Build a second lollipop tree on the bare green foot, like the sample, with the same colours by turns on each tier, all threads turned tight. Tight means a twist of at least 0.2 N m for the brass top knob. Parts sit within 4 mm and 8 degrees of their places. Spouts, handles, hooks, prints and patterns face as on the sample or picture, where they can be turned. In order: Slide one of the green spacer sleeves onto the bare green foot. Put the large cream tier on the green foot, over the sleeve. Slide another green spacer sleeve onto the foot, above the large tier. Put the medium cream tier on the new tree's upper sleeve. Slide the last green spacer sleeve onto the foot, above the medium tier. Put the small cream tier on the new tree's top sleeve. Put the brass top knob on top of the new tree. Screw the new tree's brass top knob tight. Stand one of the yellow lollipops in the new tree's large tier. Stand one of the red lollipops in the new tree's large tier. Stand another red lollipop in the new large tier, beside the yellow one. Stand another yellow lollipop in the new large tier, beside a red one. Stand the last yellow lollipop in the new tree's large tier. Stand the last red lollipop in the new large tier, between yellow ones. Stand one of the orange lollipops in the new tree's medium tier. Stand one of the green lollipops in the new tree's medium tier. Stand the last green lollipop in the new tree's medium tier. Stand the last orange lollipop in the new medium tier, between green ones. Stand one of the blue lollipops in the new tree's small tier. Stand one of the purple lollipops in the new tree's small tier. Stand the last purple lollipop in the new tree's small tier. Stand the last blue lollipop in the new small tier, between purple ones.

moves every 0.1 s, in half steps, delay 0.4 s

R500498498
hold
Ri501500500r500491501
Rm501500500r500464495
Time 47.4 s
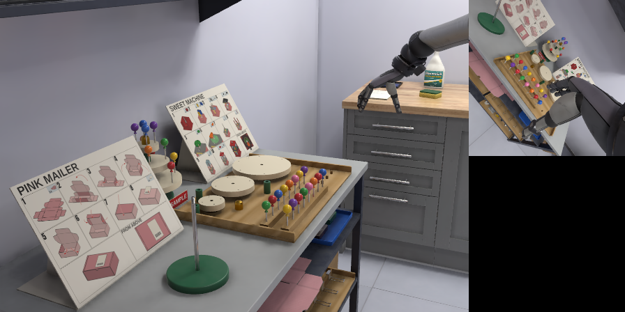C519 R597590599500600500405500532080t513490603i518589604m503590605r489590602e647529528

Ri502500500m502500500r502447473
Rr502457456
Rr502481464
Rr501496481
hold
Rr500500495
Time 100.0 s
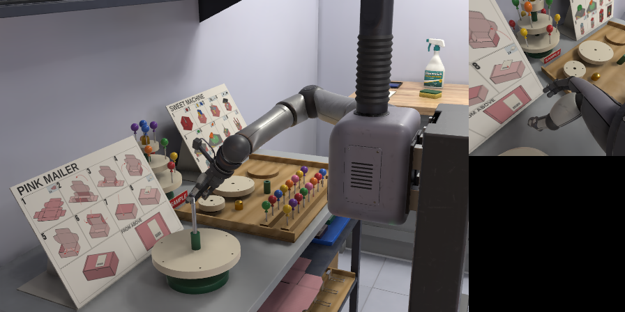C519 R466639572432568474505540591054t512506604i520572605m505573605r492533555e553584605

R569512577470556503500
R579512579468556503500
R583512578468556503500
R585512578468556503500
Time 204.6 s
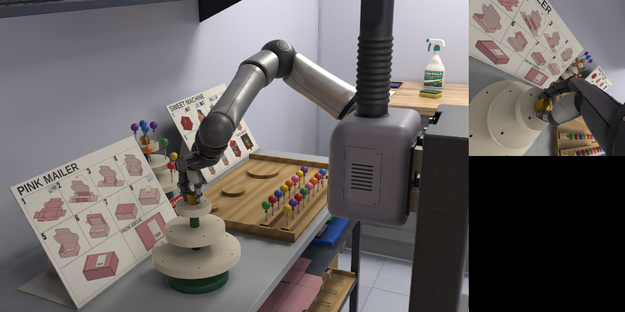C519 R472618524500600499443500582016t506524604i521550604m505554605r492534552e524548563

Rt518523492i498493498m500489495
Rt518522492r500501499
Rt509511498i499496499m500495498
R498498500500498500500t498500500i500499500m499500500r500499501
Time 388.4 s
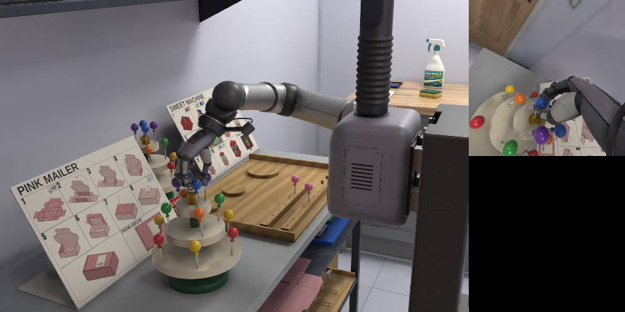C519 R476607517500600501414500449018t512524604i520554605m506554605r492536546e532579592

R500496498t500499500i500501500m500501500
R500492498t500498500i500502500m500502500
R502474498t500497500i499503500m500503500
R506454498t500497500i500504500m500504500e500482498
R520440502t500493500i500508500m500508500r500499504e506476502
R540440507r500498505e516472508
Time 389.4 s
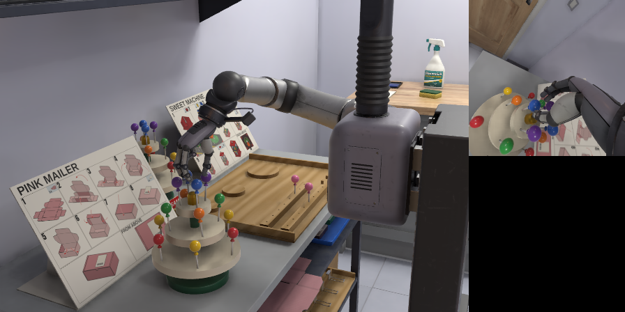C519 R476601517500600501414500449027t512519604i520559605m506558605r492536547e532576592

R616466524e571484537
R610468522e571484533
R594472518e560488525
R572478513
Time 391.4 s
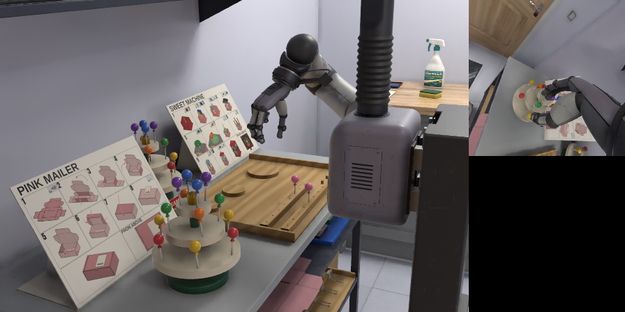C519 R517584526500600501414500449037t513514604i520565605m506564605r492534555e557569605

done
